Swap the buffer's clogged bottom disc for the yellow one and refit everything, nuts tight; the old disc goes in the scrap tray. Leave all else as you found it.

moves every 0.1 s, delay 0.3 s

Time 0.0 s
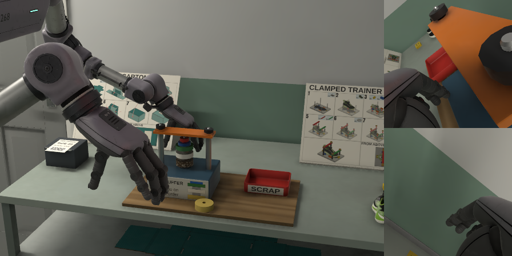C519 R472593445500600500597500475096t515488623i526605624m505606625r484606622l460602603e378585461 L490660663500600500403500525096t515512623i526395624m505394625r484394622l460398603e392579679

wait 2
Lr501511501l501502501
Lr504542494l505524507
Lr505564467l511553495
Lr504553447l512561468
Lr501525456l508541453
Lr500505477l502513464
Lr500501493l499499483
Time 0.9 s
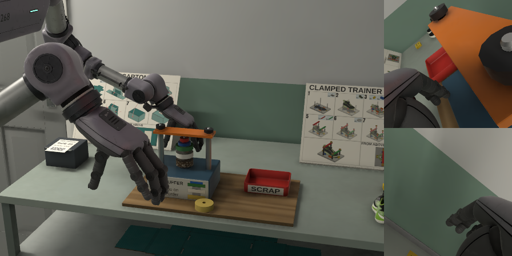C519 R472593445500600500597500475096t515488623i526605624m505606625r484606622l460602603e378585461 L490660663500600500403500525096t515512623i526395624m505394625r488448605l469437607e392579679

Lr500500495l500499494
L500494500500499500500t500497501i500503501m500504500r500499496l500500496
L500484500500498500500t500493501i499507501m500507500l500500498
L501471499500495500500t500490501i499510501m500510500
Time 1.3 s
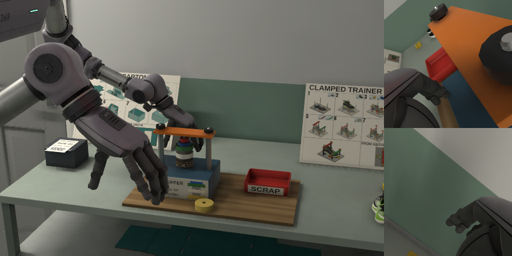C519 R472593445500600500597500475096t515488623i526605624m505606625r484606622l460602603e378585461 L490660663500600500403500525096t515512623i526395624m505394625r489461569l473462562e392579679

L502459498500493500500t500489501i499511500m500511500
L504450496500492500500t500489500i499510500m500511500
L507446494500492500500t500489500i499510500m500511500
L512446487500491500500t500489500i499510500m500511500
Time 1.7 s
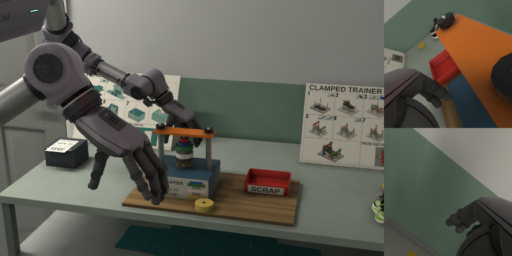C519 R472593445500600500597500475096t515488623i526605624m505606625r484606622l460602603e378585461 L490651663500600500402500520086t515504624i525404626m505402625r489460566l473462560e392572686

L516447481500490500500t500489500i499510500m500511500
L522456476499490500500t500489500i499510500m500512500
L527466472500491500500t500490500i499506500m500505500
L526480469499493500500t500497500i500505500m500505500
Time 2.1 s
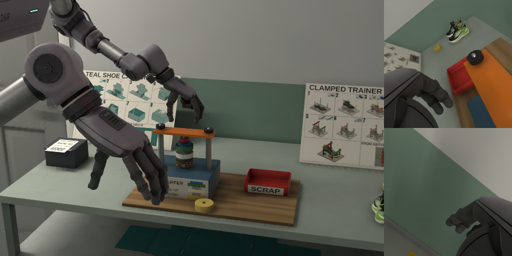C519 R472593445500600500597500475096t515488623i526605624m505606625r484606622l460602603e378585461 L494627658500600501400500507057t515489625i524418626m505418625r489460566l473462560e401555698

L522492471500495500500t500498500i500504500m500503500
L516499482500496501500t500497499i500504499m500503499
L508502490t501479495i499511497m500510497r500499498l500500498
Lt500498500i500501500m500501500r500499500l500500499
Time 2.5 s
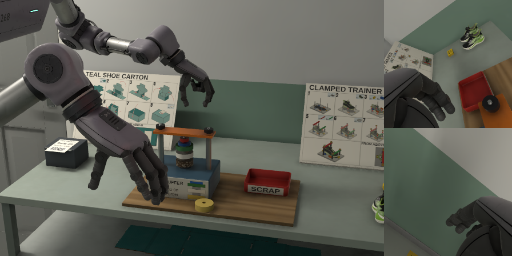C519 R472593445500600500597500475096t515488623i526605624m505606625r484606622l460602603e378585461 L504617648501600500400501497042t515482625i523425626m505424625r489460566l473462560e405580679

Lt501491498i500504499m500505499r500500499
Lt499510502i500495501m500496501r500501501l500500501
Lm500497501 B496499500
L500500500r500500501 B485498500
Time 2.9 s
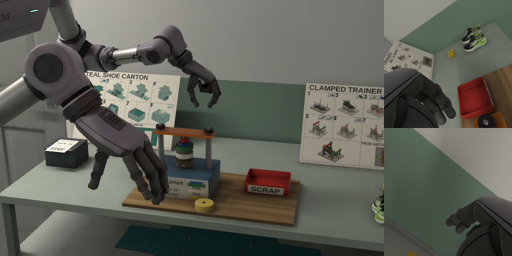C519 R472593445500600500597500475096t515488623i526605624m505606625r484606622l460602603e378585461 L507618645500600500400499494026t516472623i522431625m505430624r489459565l473462558e407586672

B469495500
B455493500
B445491500
B443491501
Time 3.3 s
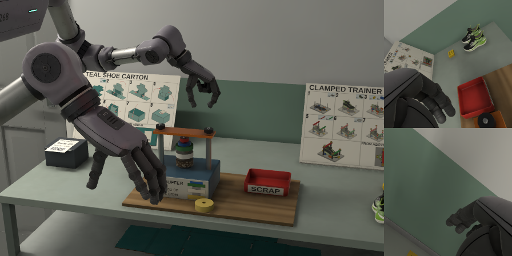C519 R467593446500600500597500475096t515488623i526605624m505606625r484606622l460602603e373585461 L502617645500600500400500494036t515479624i523428625m505427625r489460566l473462559e402586673

B446492501
B457493500
B471495500
B488498500
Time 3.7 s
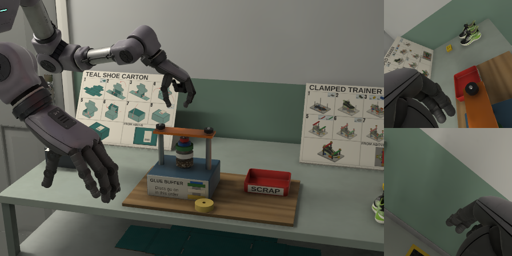C519 R444593448500600500597500475096t515488623i526605624m505606625r484606622l460602603e350585463 L478618648499600500400499494037t515479624i523428625m505427625r489460566l473462559e379586675

hold
hold
hold
hold
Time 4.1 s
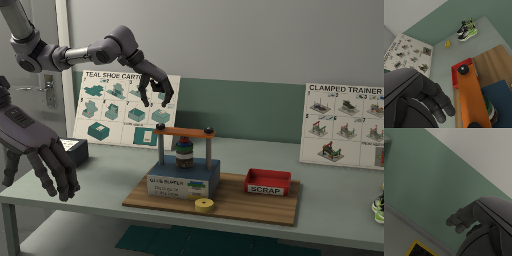C519 R436593449500600500597500475096t515488623i526605624m505606625r484606622l460602603e342585464 L471618648500600500400500494037t515479624i523428625m505427625r489460566l473462559e371586676

hold
L501503499500515500500
L502507497500531500500
L502509498500539500500
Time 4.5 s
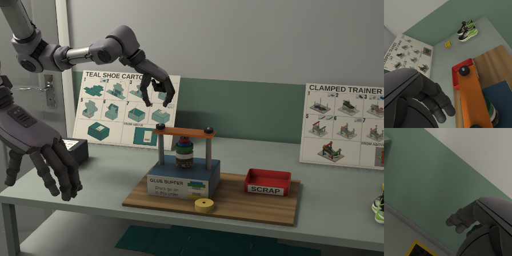C519 R437593449500600500597500475096t515488623i526605624m505606625r484606622l460602603e343585464 L471618648500600500400500494037t515479624i523428625m505427625r489460566l473462559e371586676

L502511497500539499500
L502512497499539499500
L502512498499539500500
L503511498500539500500
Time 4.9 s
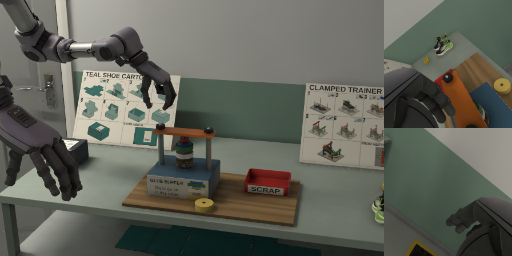C519 R437593449500600500597500475096t515488623i526605624m505606625r484606622l460602603e342585464 L472621647499600501406499535037t515479624i523428625m505427625r489460566l473462559e374574688

L503511498500536500500
L502506497499523500500
L501502499
hold
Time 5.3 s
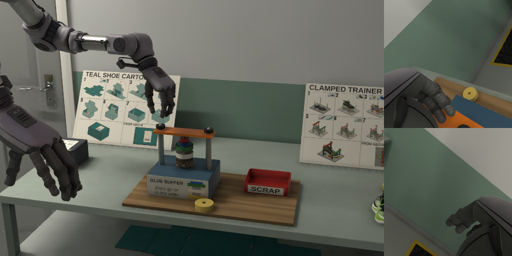C519 R437593449500600500597500475096t515488623i526605624m505606625r484606622l460602603e342585464 L473626646500600501442499582037t515479624i523428625m505427625r489460566l473462559e382573688

hold
hold
L501502500
L502504500
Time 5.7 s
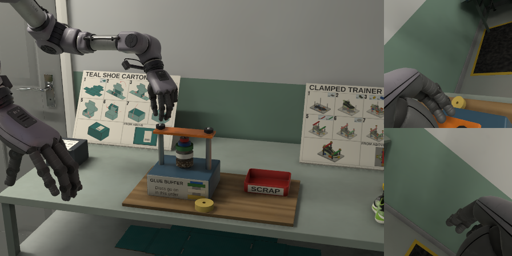C519 R437593449500600500597500475096t515488623i526605624m505606625r484606622l460602603e342585464 L473627646500600500450500586037t515479624i523428625m505427625r489460566l473462559e384573687

L503505500
L502505500
L501506500
L500506500
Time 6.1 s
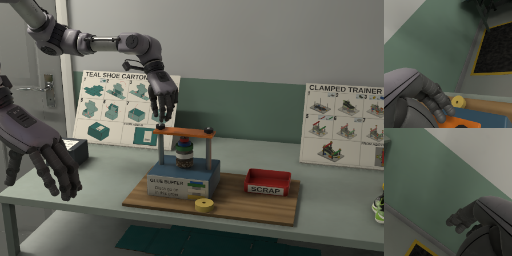C519 R437593449500600500597500475096t515488623i526605624m505606625r484606622l460602603e342585464 L474628646500600500449500586037t515479624i523428625m505427625r489460566l473462559e385575686

L500505500
L500504500
L500504500
L500504500
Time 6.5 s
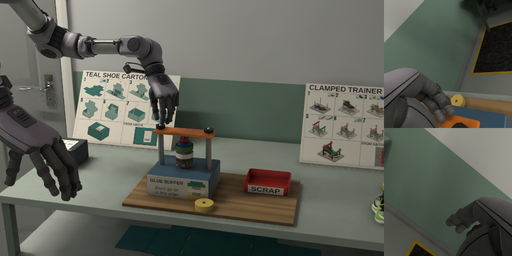C519 R437593449500600500597500475096t515488623i526605624m505606625r484606622l460602603e342585464 L474630646500600500449500586037t515479624i523428625m505427625r489460566l473462559e385576684

L500504500
L500504500
L500504500
L500503500
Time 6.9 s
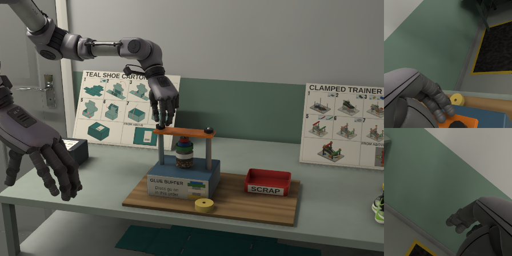C519 R437593449500600500597500475096t515488623i526605624m505606625r484606622l460602603e342585464 L474632646500600500449500586037t515479624i523428625m505427625r489460566l473462559e385577683

L500503500
L500503500
L500504500
L500504500
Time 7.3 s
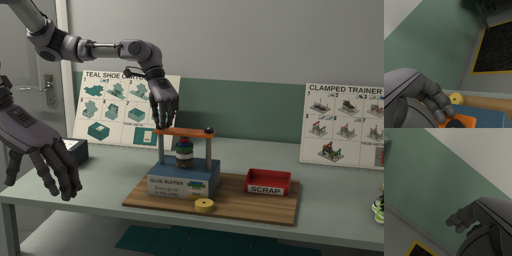C519 R437593449500600500597500475096t515488623i526605624m505606625r484606622l460602603e342585464 L474634646500600500449500586037t515479624i523428625m505427625r489460566l473462559e384578682

L500504500
L500503500
L500503500
L500500500
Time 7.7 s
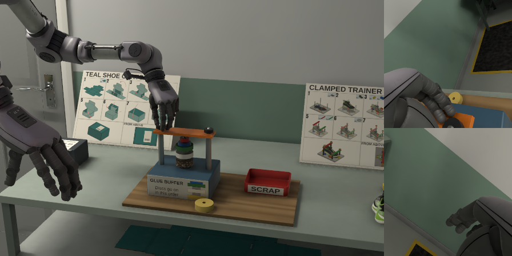C519 R437593449500600500597500475096t515488623i526605624m505606625r484606622l460602603e342585464 L474635646500600500449500586037t515479624i523428625m505427625r489460566l473462559e384579681

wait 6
L500499500
hold
hold
hold
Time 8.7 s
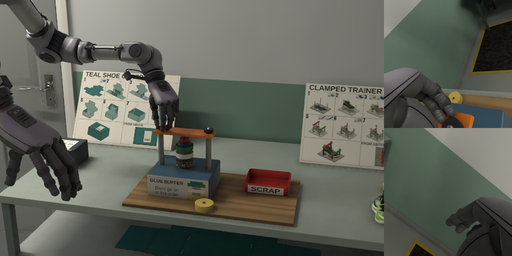C519 R437593449500600500597500475096t515488623i526605624m505606625r484606622l460602603e342585464 L474635646500600500449500586037t515479624i523428625m505427625r489460566l473462559e384579681

Lt500496500i500502500m500503500
Lt500495500i500504500m500505500
Lt500495500m500505500
Lt500496500i500503500m500505500
Lt500496500i500504500m500505500
Lt500501500m500505500
Li500504500m500505500
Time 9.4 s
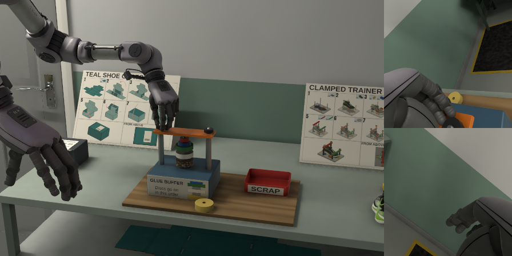C519 R437593449500600500597500475096t515488623i526605624m505606625r484606622l460602603e342585464 L474635646500600500449500586028t515475624i522431625m505432625r489460566l473462559e384579681

Lt501494499i500501500m500502499
Lt502482495i500506498m500507496r500500497l500500498
L500500501t503471490i499511496m500512494
L500500500500488500500t503470488i499514495m500514493r500500497l500500497
L500500500500466501500t504471490m500515494r500500497
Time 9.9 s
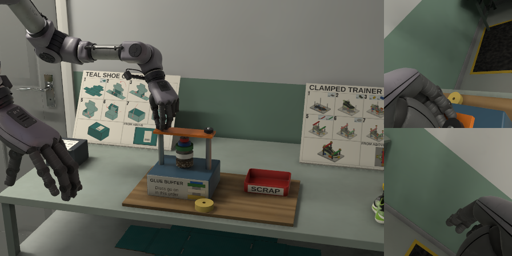C519 R437593449500600500597500475096t515488623i526605624m505606625r484606622l460602603e342585464 L474635646500600500449500586024t515474624i522434625m505436625r489460566l473462559e384579681

L500500500500449501500i499515496r500500497l500500498
L500500499500442500500r500500497l500500498
L500500499501442499500t504472489r500500497l500500498
L500500499501442499500
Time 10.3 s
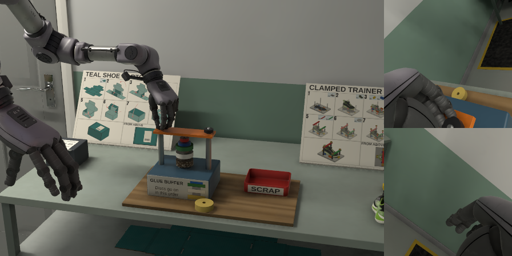C519 R437593449500600500597500475096t515488623i526605624m505606625r484606622l460602603e342585464 L474635646499600500426499567020t514471624i522435625m505437625r489460562l473462556e377582679

L501500499501440499500t504471489i499514495m500513494r500499497l500499498
L501500500501441500500
L501500499501454500500
L501500499501474500500r500499499l500499498
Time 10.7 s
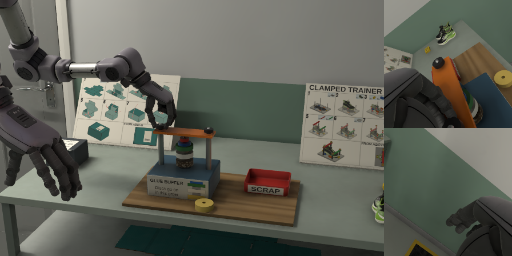C519 R437593449500600500597500475096t515488623i526605624m505606625r484606622l460602603e342585464 L474635646500600499402499481020t514472624i522435625m505438625r489460559l473462554e370596657

hold
hold
Lr500499499l500499499
Lt502485496i499507498m500506498
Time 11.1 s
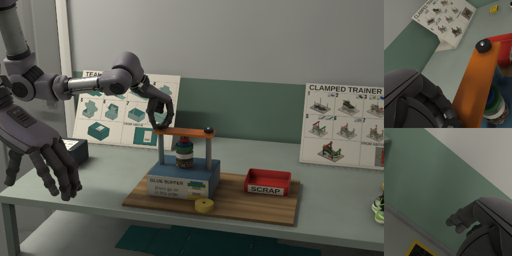C519 R437593449500600500597500475096t515488623i526605624m505606625r484606622l460602603e342585464 L474635646500600499419500442020t514472624i522436625m505438625r488458557l473461552e373600643

Lt500499500i500501500m500501500r500501500l500500501
Lt500501500i500499500m500499500r500501501l500501501
hold
Lt500500499i500499500m500499500
Li500499500m500499500
Lt500504500i500495500m500494500
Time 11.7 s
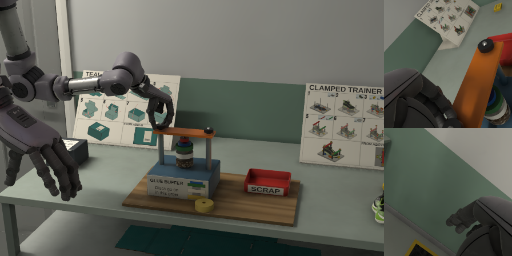C519 R437593449500600500597500475096t515488623i526605624m505606625r484606622l460602603e342585464 L474635646500600500419500442025t513475624i522434625m505436625r488458557l472461552e374600643

Lt501504500i501494500m500492500r500501504l500501503
Lt502503500m500494500r500501505l500501505
Lt501501500i500499500r500501506
L492499502t501499500r500501505l500501505
L479498506r500500504
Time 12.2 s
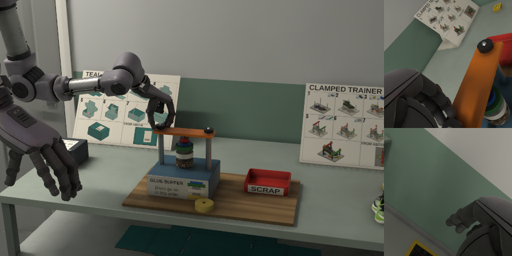C519 R437593449500600500597500475096t515488623i526605624m505606625r484606622l460602603e342585464 L474635646500600500419500442035t515479624i523428625m505429625r489459561l473462555e374600642

L483498513r500500503
L507500522
L530500511
L538499484
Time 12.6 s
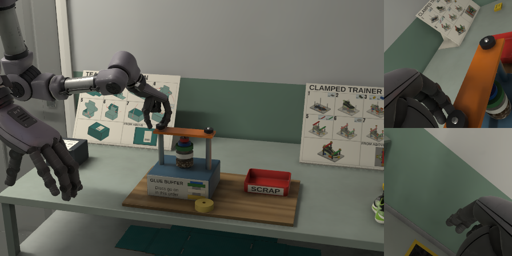C519 R437593449500600500597500475096t515488623i526605624m505606625r484606622l460602603e342585464 L469634648500600500419500442036t515478624i523425625m505429625r489460565l473463559e369600647

L519500461
L494499456t510494501
L475499480t512487500
L462501519t503496500
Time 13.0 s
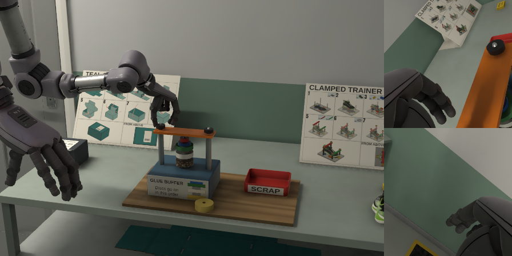C519 R436594450500600500597500475096t515488623i526605624m505606625r484606622l460602603e342585464 L478635646499600500418499442044t506488624i523429625m505429625r489460566l473463559e379600641

L478500539t500499500
L504502540t498501500i500501500m500511498
L527502516i499507499
L538499483m500501500
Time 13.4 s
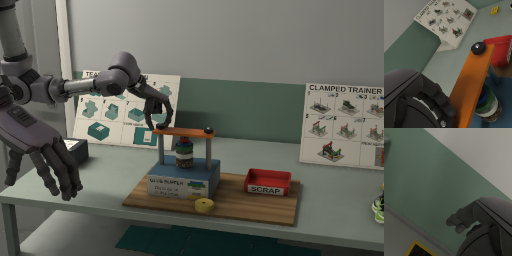C519 R437593449500600500597500475096t515488623i526605624m505606625r484606622l460602603e342585464 L470634647500600500418500442037t516476624i523423626m505426626r489460566l473463559e369600645

L519500462i500500501
L494499457t511494500i500499500
L474499481t512487500
L461501518t503496500
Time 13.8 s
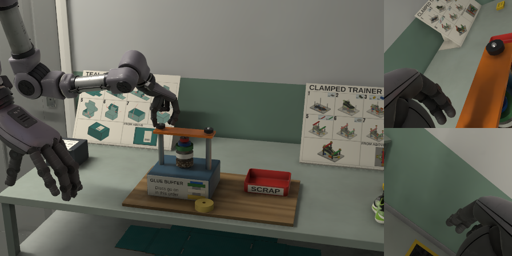C519 R437593449500600500597500475096t515488623i526605624m505606625r484606622l460602603e342585464 L479634643499600500418499442039t511483624i523429625m505429625r489460566l473463559e379600641

L479500539t500499500
L504502540t498501500m500511497
L527501515i499507500m500504499
L538498482i500502500m500501500
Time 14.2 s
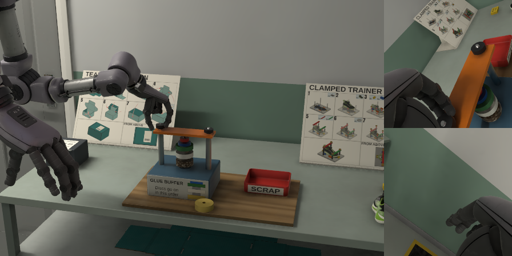C519 R437593449500600500597500475096t515488623i526605624m505606625r484606622l460602603e342585464 L470634647500600500418500442036t517476624i523423625m505426626r489460566l473463559e369600645

L519500462m500499500
L494499457t511493500m500499500
L474499481t512487500
L462501518t503496500
